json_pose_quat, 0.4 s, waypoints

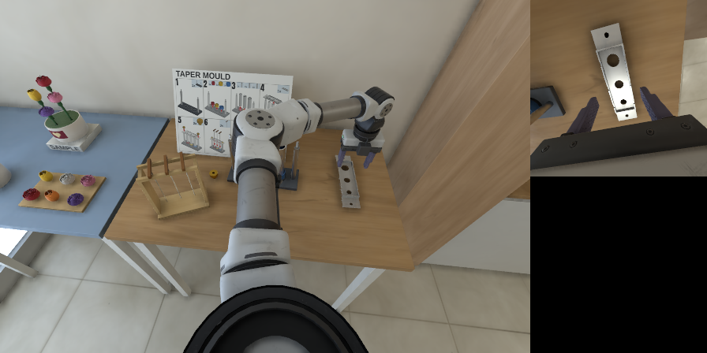R 820 -221 873, -1 -1 -100, 2 -100 1, 74. Base. Head 6 50. Camera 247 8 1458, 64 7 -77, 10 -99 0
{"arm": {"position": [0.820, -0.221, 0.873], "rotation": [0.003, 1.000, 0.008, -0.003], "gripper": 0.074}, "base": [0.000, 0.000, 0.000], "head": [0.102, 0.872]}

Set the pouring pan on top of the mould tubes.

{"arm": {"position": [0.821, -0.222, 0.842]}}
